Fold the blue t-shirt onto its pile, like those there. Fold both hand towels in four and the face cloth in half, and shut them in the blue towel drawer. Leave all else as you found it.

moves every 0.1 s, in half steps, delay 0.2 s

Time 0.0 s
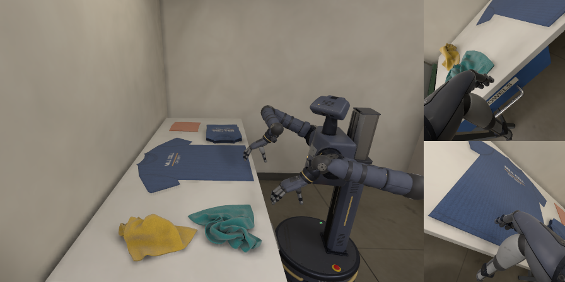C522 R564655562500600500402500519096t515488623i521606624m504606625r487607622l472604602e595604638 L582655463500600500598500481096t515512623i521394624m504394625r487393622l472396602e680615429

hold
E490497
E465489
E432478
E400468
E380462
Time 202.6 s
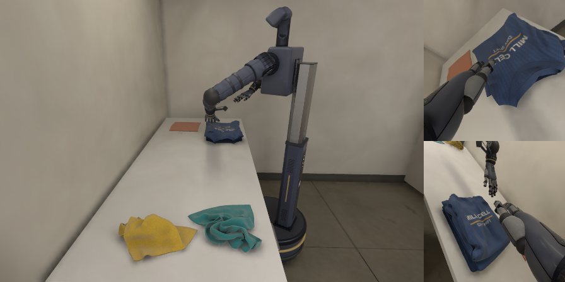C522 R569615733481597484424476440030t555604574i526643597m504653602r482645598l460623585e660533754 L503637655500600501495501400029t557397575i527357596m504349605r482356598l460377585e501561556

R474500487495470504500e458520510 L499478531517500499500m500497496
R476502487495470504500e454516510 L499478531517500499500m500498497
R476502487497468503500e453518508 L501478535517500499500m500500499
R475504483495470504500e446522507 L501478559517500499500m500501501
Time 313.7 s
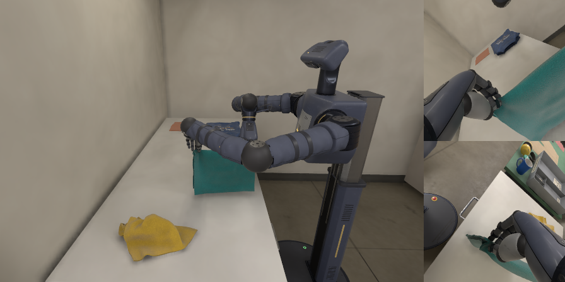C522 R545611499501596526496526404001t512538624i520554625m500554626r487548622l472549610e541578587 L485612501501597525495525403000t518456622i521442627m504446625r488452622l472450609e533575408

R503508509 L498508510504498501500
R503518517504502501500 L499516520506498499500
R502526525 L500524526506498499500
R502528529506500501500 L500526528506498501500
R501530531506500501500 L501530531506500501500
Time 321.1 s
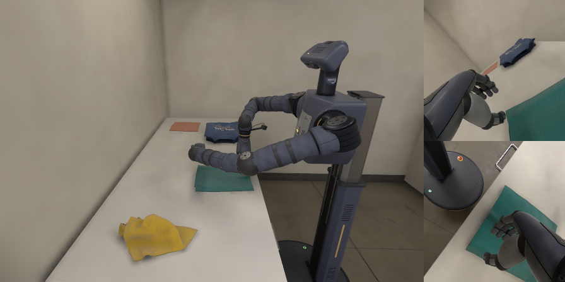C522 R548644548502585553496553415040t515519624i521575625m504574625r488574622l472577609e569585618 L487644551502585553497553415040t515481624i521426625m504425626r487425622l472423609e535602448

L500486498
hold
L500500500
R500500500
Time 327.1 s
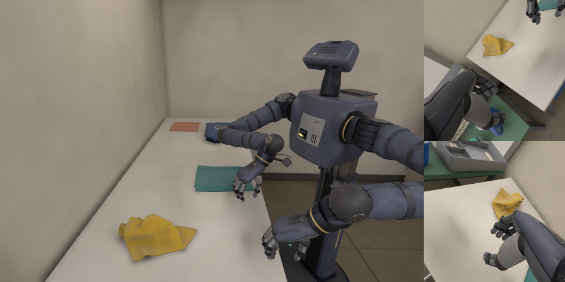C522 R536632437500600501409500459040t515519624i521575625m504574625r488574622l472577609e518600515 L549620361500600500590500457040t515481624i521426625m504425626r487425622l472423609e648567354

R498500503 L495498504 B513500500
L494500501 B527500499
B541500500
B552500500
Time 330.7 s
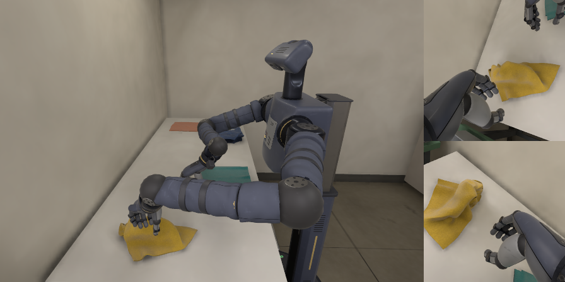C522 R479638450500600500401500513032t515524624i521572625m504572625r488572622l472574609e494596527 L452629394501600500556500417032t515475624i521429625m504428625r487428622l472426609e536568344

R497528444500520502500 L459544535500516502500t500504501i500499501m500500501
R494530446500520502500 L459546533500516500500
R494534458500514500500 L468550526500512500500m500499500
R495536475500510500500 L478552518500508502500
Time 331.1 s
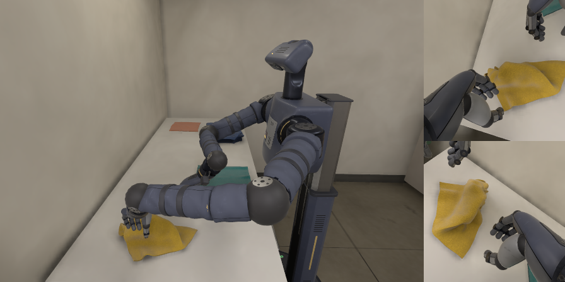C522 R478644438500600500404500528034t515523624i521571625m504571625r488572622l472574609e498600512 L443639401501600500545500411032t515476624i521429626m504429626r487428622l472426609e523573352

R497538485500508502500 L483554513500506502500
R499538485500508502500 L485554513500506500500e475524526
R497540485500508500500 L485554513500506500500e477524526
R495536485498506500500 L485552513500506502500e477526526
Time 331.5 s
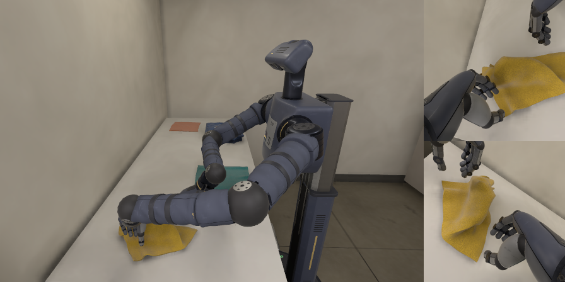C522 R477653434500600500406500535034t515523624i521571625m504571625r488572622l472574609e501603506 L439651405501600500540500408034t515477624i521429626m504429625r487428622l472426609e517579358

R498524491498504500500 L490532508
hold
L500498500500500500500
hold
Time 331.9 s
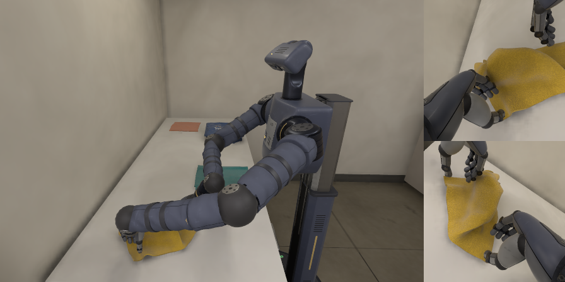C522 R477658432500600500407501538034t515523624i521571625m504571625r488572622l472574609e503605503 L437658406500600500537500407034t515477624i521429626m504429625r487428622l472426609e514583361

hold
R498500500
hold
R500506500 L500506502
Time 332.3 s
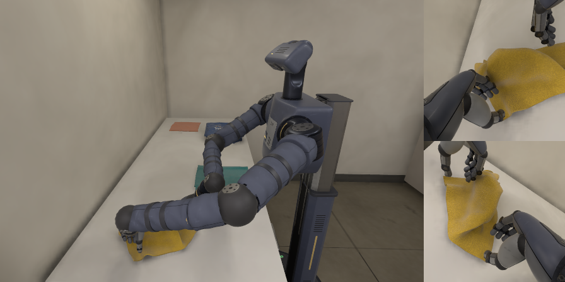C522 R477658432500600500407500538034t515523624i521571625m504571625r488572622l472574609e503605503 L437658406500600500537500407034t515477624i521429626m504429625r487428622l472426609e514583361

R498520502 L499518504
R495530503502500500500 L499530506
R493532503 L497534505
R496524501 L497524504
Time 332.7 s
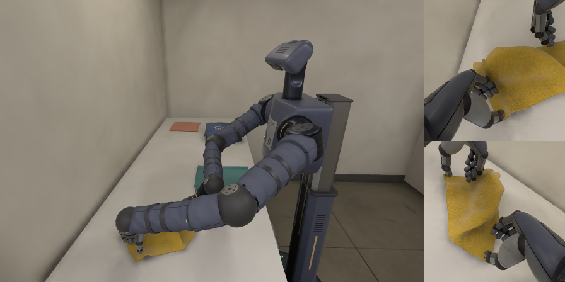C522 R476662432500600500407500538034t515523624i521571625m504571625r488572622l472574609e504607503 L437662407500600500537500407034t515477624i521429626m504429625r487428622l472426609e513585363

L500512502
hold
hold
R500500502
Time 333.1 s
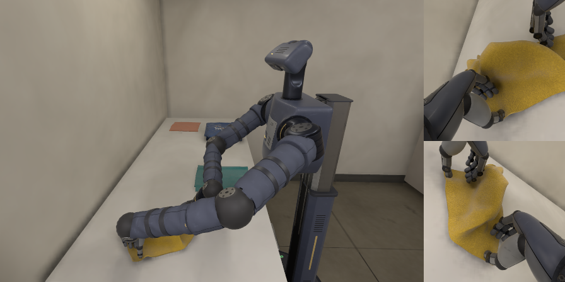C522 R475665432500600501407500538034t515523624i521571625m504571625r488572622l472574609e505608502 L436665407500600500537500407034t515477624i521429626m504429625r487428622l472426609e512587364

hold
hold
R500500502
R499500504
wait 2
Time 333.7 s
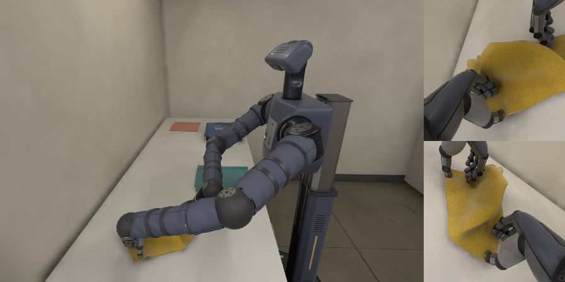C522 R475665432500600501407500538034t515523624i521571625m504571625r488572622l472574609e505608503 L436665407500600500537500407034t515477624i521429626m504429625r487428622l472426609e512587364

hold
R500502500
R500506500 L500504500
R502508500 L500508500
R502508500 L500510502
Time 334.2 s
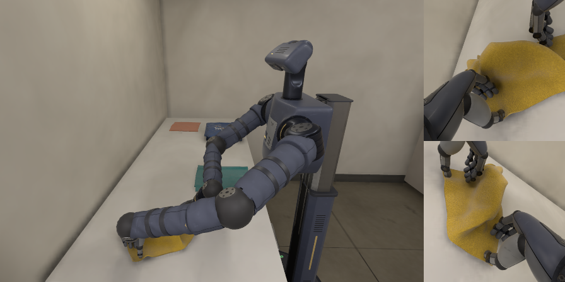C522 R475665433500600501407500538034t515523624i521571625m504571625r488572622l472574609e505608503 L436665407500600500537500407034t515477624i521429626m504429625r487428622l472426609e512587364

R500508500 L500508502
R500508500 L502508500
L502510500
R500506500 L500510500500500500500
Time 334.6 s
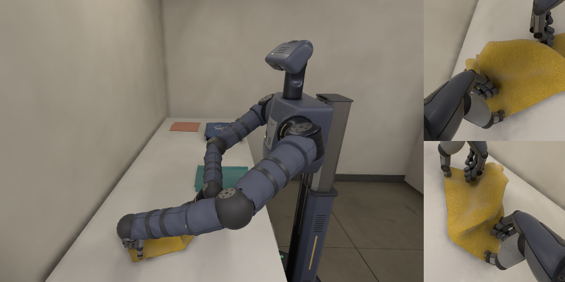C522 R475666433500600501407499538034t515523624i521571625m504571625r488572622l472574609e505609503 L436666407500600500537500407034t515478624i521429626m504429625r487428622l472426609e512588364

Rt500499501i501501501
Li500499500
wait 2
Rt499498500i500501500 Lm500499501
L500510500
Li500498500m500498501
Rt500505500i500495500m500495500r500494500l500495500 Lt500495500i500504500m500504500r500505500l500505500
Lm500505500
Rt500505500i500494500m500495500r500494500l500495500 Lr500505500l500505500
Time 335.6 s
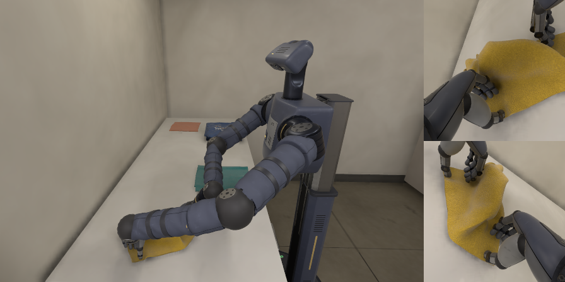C522 R475666433500600501407499538034t515523624i521571626m504571625r488572622l472574609e505609503 L436666407499600500538501407034t515478624i521429625m504429625r487428622l472426609e512588364

R498506500t500505500i500494500m500495500r500494500l500495500 Lt500495500i500505500m500505500r500505500l500505500
R498506500500500500500t500505500i500494500m500495500r500494500l500494500 Lm500505500r500505500l500505500
Rt500505500i500494500m500495500r500494500l500494500 Lt500495500i500505500r500505500l501505500
R500506500t500505500i500494500m500495500r500494500l501494500 Lt500495500i500505500m500504500r500505500l501505500
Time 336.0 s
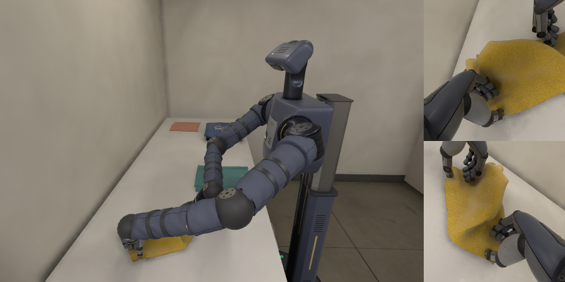C522 R475666433500600501407499538022t515528625i521564626m504565625r488563622l472567609e505609503 L436666408499600500538501407023t515473624i521434625m504436625r487435622l472433609e512588364

Rt500506500i500494500m500495500r500494500l501494500 Lt500495500i500505500m500504500r500505500l500505500
Rt500506500i500493500m500495500r500494499l500494500 Lt500495500i500505500m500504500r500505500l500505500
Rt500506499i500493499m500495500r500494499l500494500 Lt500495500i500505500m500504500r500505500l500505500
R500508500t500506500i500492499m500495500r500494500l500494500 Lt500495500i500505500m500504500r500505500l500505500
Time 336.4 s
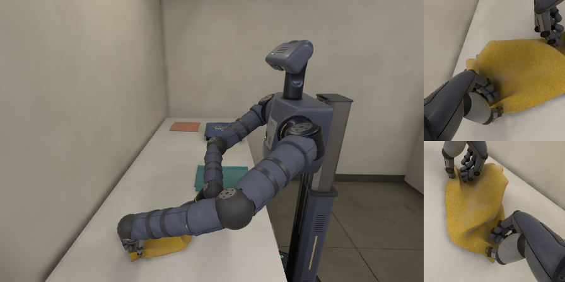C522 R475666433499600500407499538010t515534625i521558626m504559625r487555622l473559609e505609503 L436666408499600500538501407013t515468625i521440625m504441625r487442622l472440609e512588365

Rt500506500i500493499m500495500r500495500l500494500 Lt501494500i500505500m500504501r500505500l500505500
R500510500t501505500i500493499m500494500r500496500l500495500 Lt501494500i500505500m500504501r500505500l500505500
R498510500t501501499i499498499m500493499 Lt501493500i500506500m500505500r500505500l500506500
Ri499498499m500492499 Lt500497499i500507499m500506499r500505500
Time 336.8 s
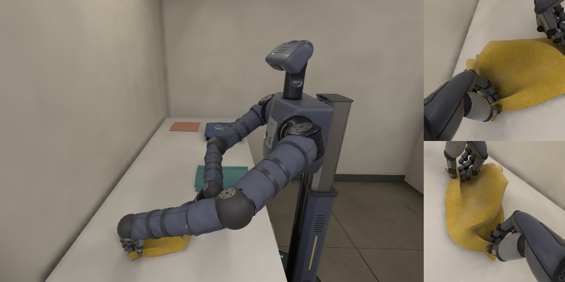C522 R475666433499600500407499538003t514537625i522553627m504555626r487549622l472552610e505609503 L436666408499600500538501407005t514464625i521445626m504445625r487447622l472445609e512588365

Rt502514496i499491497m501496498 Li500507498m500507499
R500508500t504532487i498482493m501493495 Lt501486496i499507497m500503498
Rt507546475i497475487m501489492 Lt503468488i498515494m501507496
Rt507548471i496473486m501487492 Lt506453476i497521489m501510493
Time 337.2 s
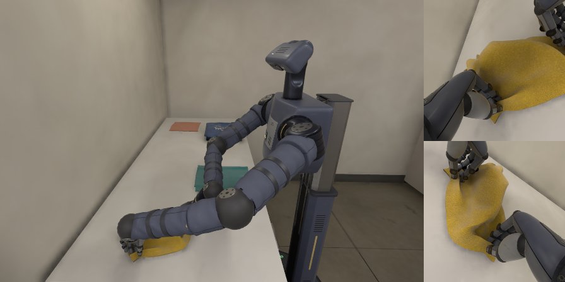C522 R475666433499600500407499538001t514536625i522552626m504551626r487547622l472549610e505609503 L436666408499600501538501407001t514466626i522450626m504449626r487453622l472451609e512588365

Lt507450470i497525486m501513492
Ri496473486 Lt507451470
R498508502
Lt507453471
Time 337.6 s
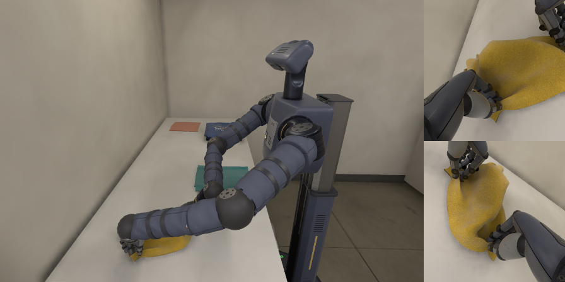C522 R476666432499600500407499538000t513540624i522552626m503552626r487547622l472549610e505609503 L436666407499600500538501407000t515462625i522449626m504448626r487454622l472451609e512588364

R498510502 Li497527486
hold
R498508502
Rt508545472 Lm502514493
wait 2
Ri496472485
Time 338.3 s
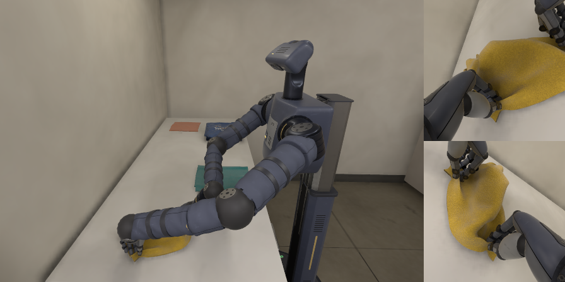C522 R476666432499600500407499538000t513540624i522552626m504552626r487547622l472549610e506609503 L436666407499600500538501407000t515461625i521448626m505448626r487454622l472451609e512588364

hold
R498510502
hold
hold
R498508502
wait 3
R497502504500500498500 L502506500498500498500
R497496504 L502500500498498498500
R497490505500498498500 L502492500
R501482506m501486492 L504484501500496500500
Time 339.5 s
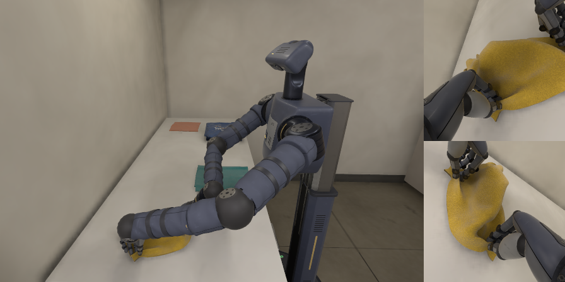C522 R476666433500600500407500538000t513540624i522552626m504552626r487547622l472549610e505609503 L436666407500600500538500407000t516461625i521448626m506447626r487454622l472451609e512588364

R502476509500498502500 L504476501502492500500
R504474509500496502500t508545472 L506472503502490500500
R502470513500496502500 L506470503502490500500
R501466516502496502500 L505468503502488500500
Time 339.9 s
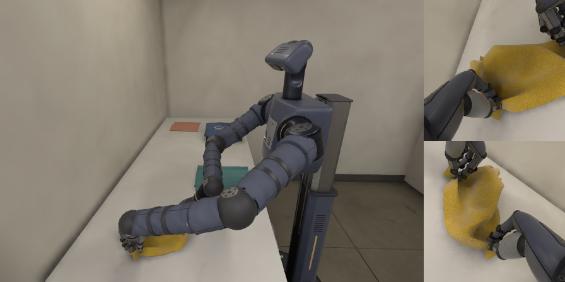C522 R476661434500600500407499536000t514540624i522552626m507552626r487547622l472549610e503608506 L437662408500600501543501410000t515461625i521448626m506447626r487454622l472451609e514585361

R500462518502496502500 L505462503502486500500
R502458521502496502500 L509456504504486503500
R501452527501494504500e480476527 L511450504504482503500e521464476
R499446535501494504500e477472534 L513446507504478503500e523458476
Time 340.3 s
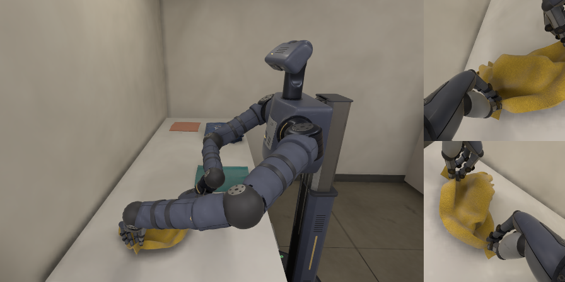C522 R476653438498600501406497533000t514540624i523552626m507552626r487547622l472549610e501605510 L438654408499600502551503414000t515461625i521448626m506447626r487454622l472451609e518580357

R495440544503492507500e477470544 L516438511505474503500e530458473
R494432552503490507500e471454551 L520432514507472504500e534458472
R491424557502490509500e466430559 L522424514507468505500
R490420559502490509500e466406560 L526420515507466507500
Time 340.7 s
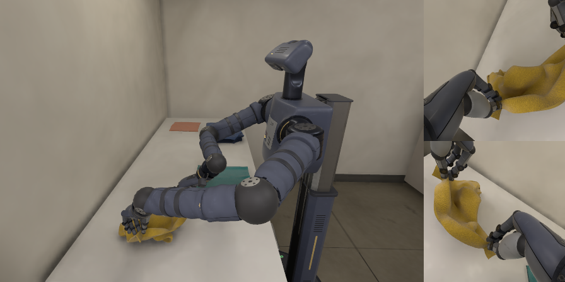C522 R475640447493600502404492527000t514540624i523552626m507552626r487547622l472549610e495597520 L441640410495600506566507425000t515461625i521448626m506447626r487454622l472451609e524571351

R489418557502490509500e472390560 L525416517507466507500
R485416554502490509500e482380560 L527416516507466505500
R481416553504490509500e493376556 L529416516505464507500e534478484
R478414551502490509500e503398556 L531414516505464507500
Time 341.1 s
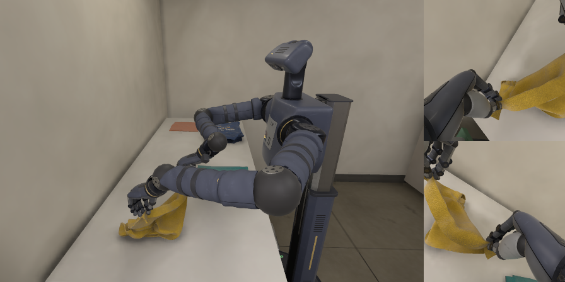C522 R472622459485599502403485520000t514540624i523552626m507552626r487547622l472549610e489575533 L447623414488599508582515445000t515461625i521448626m506447626r487454622l472451609e532562346

R476412548502490509500e510430561 L529412516505464507500
R473406544500492508500e513448558 L526406515505466507500
R474410540501492506500e516452552 L522410514503470507500
R477412534503492507500e517454546 L518412514501474506500m499516491
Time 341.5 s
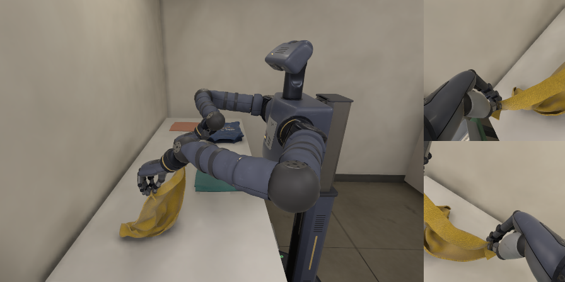C522 R466603470479598503403478513000t514540624i523552626m507552626r487547622l472549610e491558546 L453604417480598507592521468000t515460625i521448626m506446627r487454622l472451609e537558344

R478414530503492507500e519458540 L514416511501476506500
R478414526501492506500e519462536 L512414511501476506500
R479416522499494506500e520462533 L510416510501480506500
R484418521499494506500 L506418509499484504500
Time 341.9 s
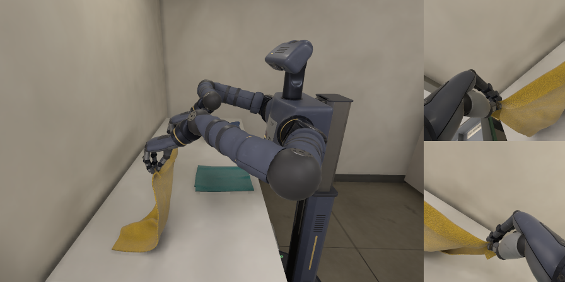C522 R462587476474597502404474507000t515540624i523552626m507552626r487547622l472549610e494550553 L455587419474597504595526484000t514460625i521448626m506446627r487454622l472451609e537554345

R489422514501496506500 L505422505499488504500
R492426509501498506500 L504424503499492504500
R497430504 L502430500
R500432502499500504500 L500434500500498502500
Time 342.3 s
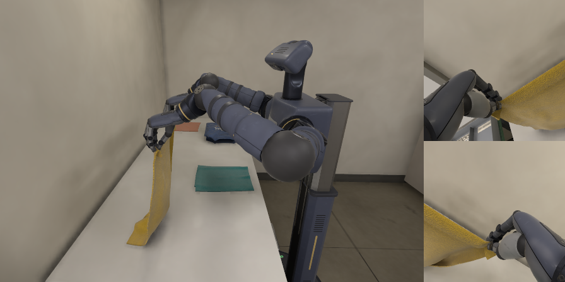C522 R459570479470595501405470504000t515540624i523552626m507552626r487547622l472549610e498543558 L457570421470595501595530495000t514460625i521448626m506446627r487454622l472451609e534546348

R500436502e513466496 L500438500
R500440502502500502500 L500440500501500504500
R502444502502500502500 L500444500
R502450500 L500448498500500502500e502476509
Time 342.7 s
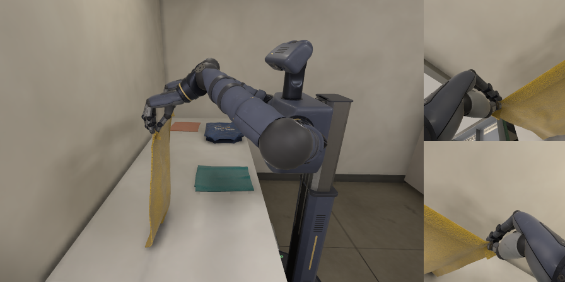C522 R458554480468595501405468504000t515540624i523552626m507552626r487547622l472549610e501534557 L457554421468595501595532496000t514460625i521448626m506446627r487454622l472451609e533540351

R500454500500500502500 L500454498
R500456502 L500456500500500502500
R500460502500500502500 L500460500
R500466502 L500466500
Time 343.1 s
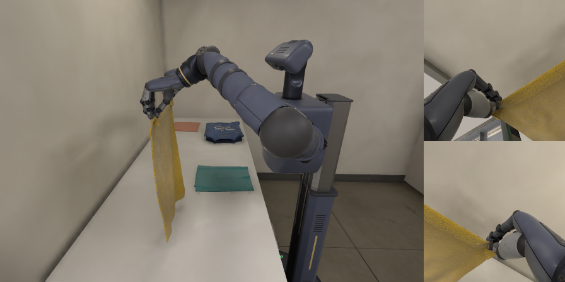C522 R458543480467594501406467504000t515540624i523552626m507552626r487547622l472549610e502530556 L457543421467594501594533496000t514460625i521448626m506446627r487454622l472451609e533536353

R500480502 L500480500
hold
R500500500
hold
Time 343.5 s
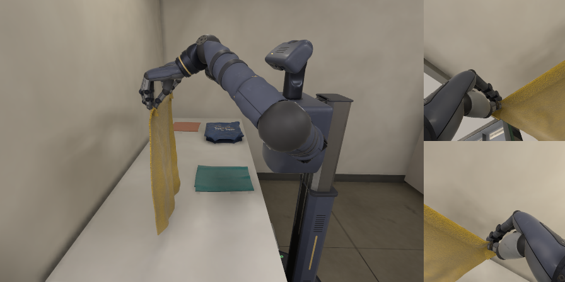C522 R458539480467594501406467504000t515540624i523552626m507552626r487547622l472549610e503528555 L457539421467594501594533496000t514460625i521448626m506446627r487454622l472451609e533534354

hold
hold
hold
hold
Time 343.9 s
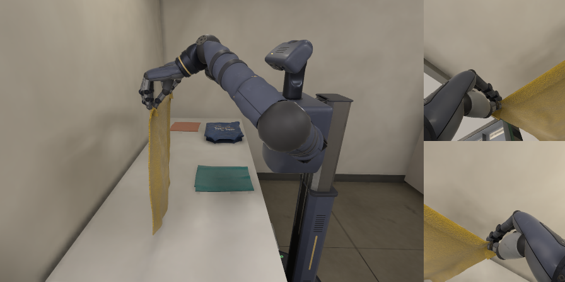C522 R458539480467594501406467504000t515540624i523552626m507552626r487547622l472549610e503528555 L457539421467594501594533496000t514460625i521448626m506446627r487454622l472451609e533534354

hold
hold
hold
hold
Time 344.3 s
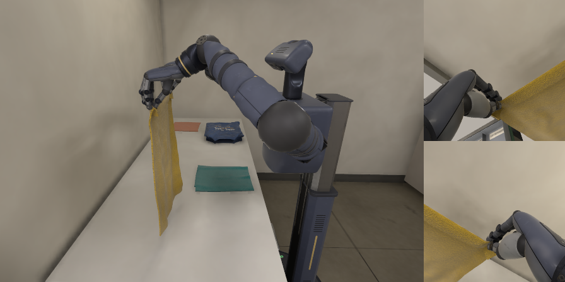C522 R458539480467594501406467504000t515540624i523552626m507552626r487547622l472549610e503528555 L457539421467594501594533496000t514460625i521448626m506446627r487454622l472451609e533534354

hold
hold
hold
hold
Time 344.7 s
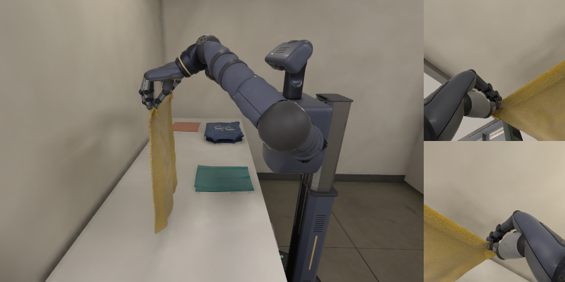C522 R458539480467594501406467504000t515540624i523552626m507552626r487547622l472549610e503528555 L457539421467594501594533496000t514460625i521448626m506446627r487454622l472451609e533534354

hold
hold
hold
hold
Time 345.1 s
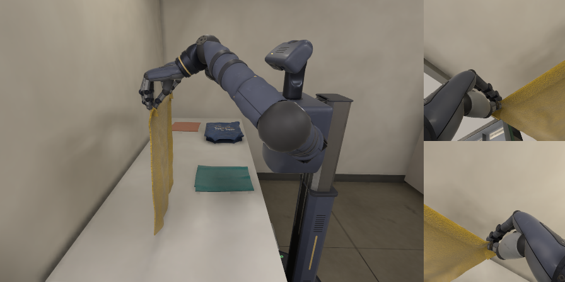C522 R458539480467594501406467504000t515540624i523552626m507552626r487547622l472549610e503528555 L457539421467594501594533496000t514460625i521448626m506446627r487454622l472451609e533534354

hold
hold
hold
hold
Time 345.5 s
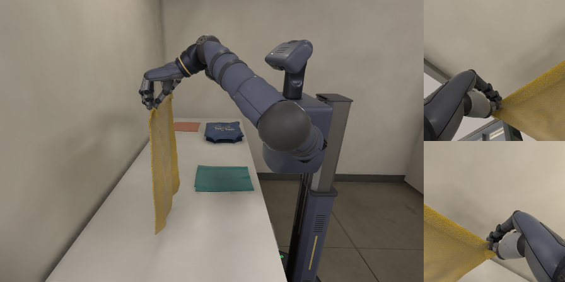C522 R458539480467594501406467504000t515540624i523552626m507552626r487547622l472549610e503528555 L457539421467594501594533496000t514460625i521448626m506446627r487454622l472451609e533534354

hold
hold
hold
hold
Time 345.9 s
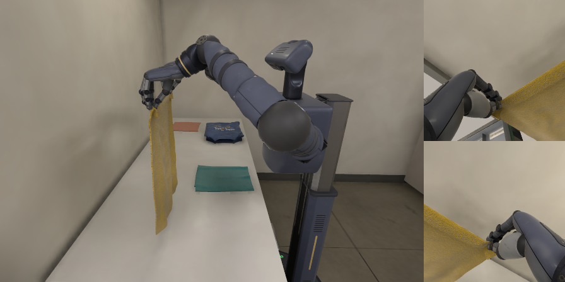C522 R458539480467594501406467504000t515540624i523552626m507552626r487547622l472549610e503528555 L457539421467594501594533496000t514460625i521448626m506446627r487454622l472451609e533534354

hold
hold
hold
hold
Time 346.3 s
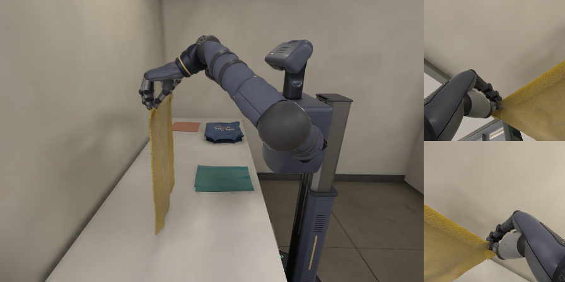C522 R458539480467594501406467504000t515540624i523552626m507552626r487547622l472549610e503528555 L457539421467594501594533496000t514460625i521448626m506446627r487454622l472451609e533534354

hold
hold
hold
hold
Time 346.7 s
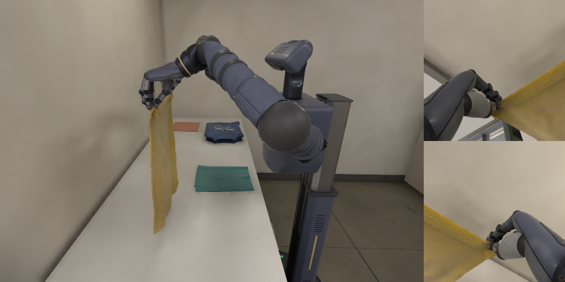C522 R458539480467594501406467504000t515540624i523552626m507552626r487547622l472549610e503528555 L457539421467594501594533496000t514460625i521448626m506446627r487454622l472451609e533534354

hold
hold
hold
hold
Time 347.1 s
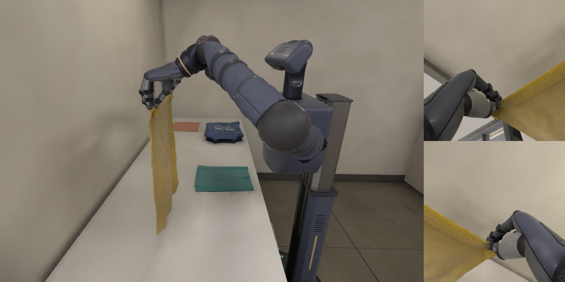C522 R458539480467594501406467504000t515540624i523552626m507552626r487547622l472549610e503528555 L457539421467594501594533496000t514460625i521448626m506446627r487454622l472451609e533534354

hold
hold
hold
hold
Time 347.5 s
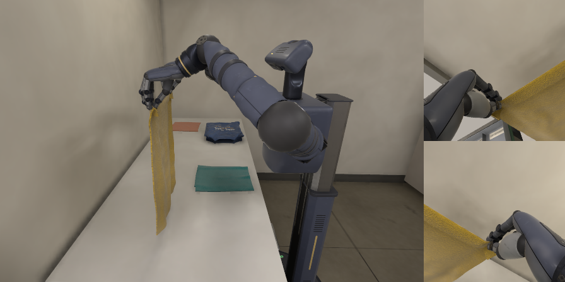C522 R458539480467594501406467504000t515540624i523552626m507552626r487547622l472549610e503528555 L457539421467594501594533496000t514460625i521448626m506446627r487454622l472451609e533534354

hold
hold
hold
hold
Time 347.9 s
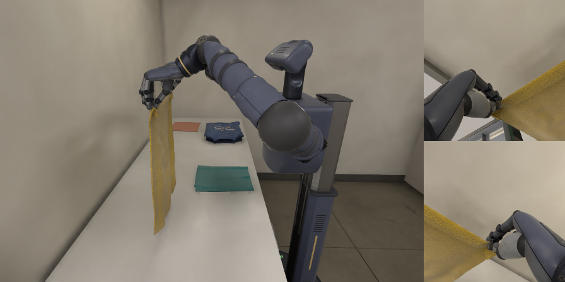C522 R458539480467594501406467504000t515540624i523552626m507552626r487547622l472549610e503528555 L457539421467594501594533496000t514460625i521448626m506446627r487454622l472451609e533534354

hold
hold
hold
hold
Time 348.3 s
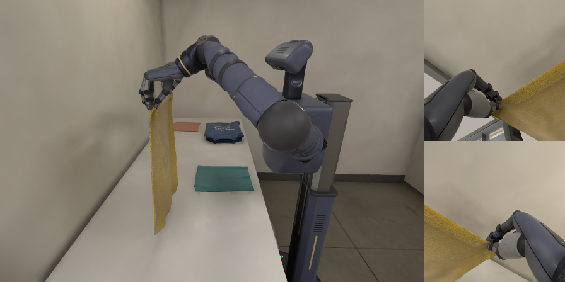C522 R458539480467594501406467504000t515540624i523552626m507552626r487547622l472549610e503528555 L457539421467594501594533496000t514460625i521448626m506446627r487454622l472451609e533534354

hold
hold
hold
hold
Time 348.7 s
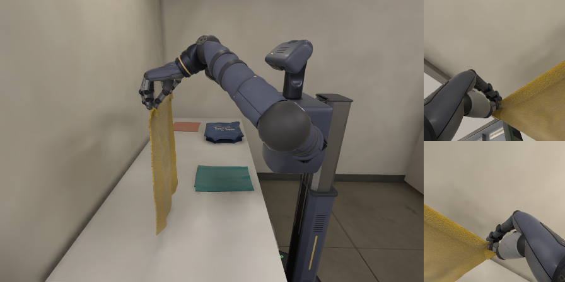C522 R458539480467594501406467504000t515540624i523552626m507552626r487547622l472549610e503528555 L457539421467594501594533496000t514460625i521448626m506446627r487454622l472451609e533534354

hold
hold
hold
hold
